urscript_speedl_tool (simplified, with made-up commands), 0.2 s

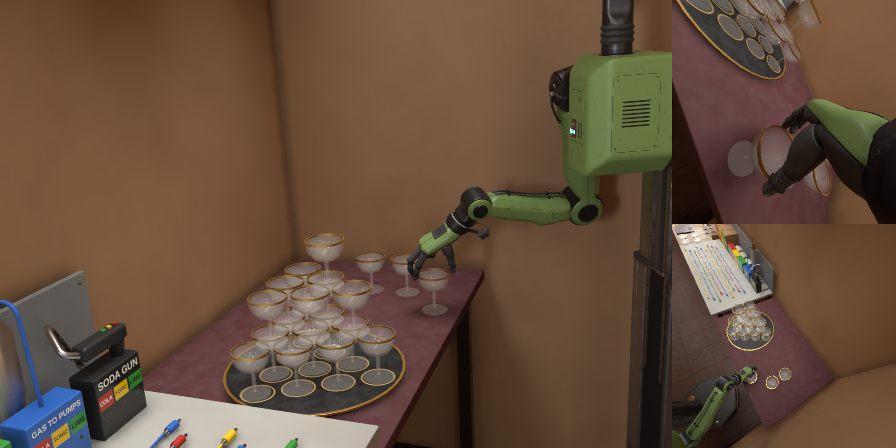R 208 661 1783, -5 94 34, -99 0 -14, 89, tips 15 -5 125, 24 99 126, 6 99 125, -10 40 66. Base. Camera 774, -2 28 96, 100 8 0

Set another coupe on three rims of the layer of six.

speedl(in_tool([0.013, 0.003, 0.031, 0.00, 0.01, -0.04]), a=5)
rq_move(84)
set_thumb([0.000, 0.029, 0.002])
set_index([0.000, -0.029, 0.001])
set_middle([0.000, -0.026, 0.000])
set_ring([0.000, 0.000, 0.000])
set_base([0.000, 0.000, 0.00])
